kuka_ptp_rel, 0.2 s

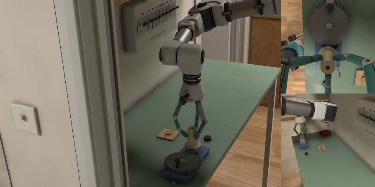R joints 75 26 -89 97 -104 87 -52, 449 0 101, 0 -2 -100, 56 -83 1, 28, tips 0 -21 198, 17 10 199, -18 10 198. Torso joints 480. Base. Camera 562 1262 844, 4 -91 -42, -100 -2 -6

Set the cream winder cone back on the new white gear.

PTP_REL {A1 -0.04, A2 0.04, A3 -0.04, A4 0.04, A5 -0.05, A6 -0.05, A7 0.02}
GRIP(13.0)
